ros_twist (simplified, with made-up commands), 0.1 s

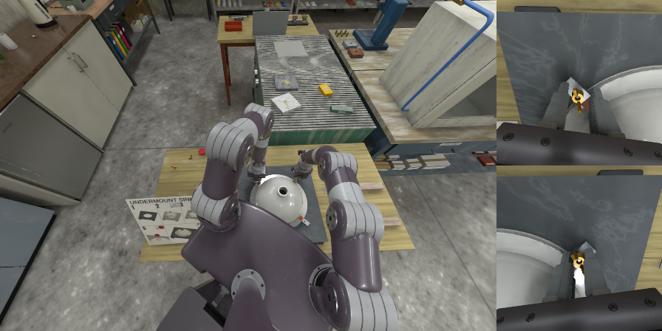R 495 40 77, 0 0 -100, 73 -68 0, 18. L 355 230 76, 1 1 -100, 46 -89 0, 30. Base. Head 34 60. Camera 0 42 941, 41 28 -87, 56 -83 0

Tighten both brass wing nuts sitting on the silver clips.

right_twist: {linear: {x: 0.000, y: 0.000, z: 0.000}, angular: {x: 0.00, y: 0.00, z: 0.00}}
right_gripper: {position: 0.043}
left_twist: {linear: {x: -0.005, y: -0.003, z: 0.003}, angular: {x: 0.00, y: 0.00, z: 0.00}}
left_gripper: {position: 0.043}
cmd_vel: {linear: {x: 0.000, y: 0.000}, angular: {z: 0.00}}
head: {pan: 0.00, tilt: 0.00}
